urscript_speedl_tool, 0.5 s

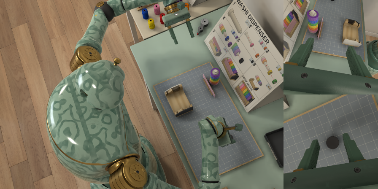R 184 1414 416, 45 89 10, 21 0 -98, 47. L 13 1271 818, 30 57 -77, -93 -1 -37, 66. Base. Camera 1469, -12 91 40, 99 13 0

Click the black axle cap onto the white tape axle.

speedl(in_tool([-0.026, 0.000, 0.044, 0.00, 0.00, 0.00]), a=5) # right
rq_move(145) # right
speedl(in_tool([0.000, 0.000, 0.000, 0.00, 0.00, 0.00]), a=5) # left
rq_move(102) # left
set_base([0.000, 0.000, 0.000])
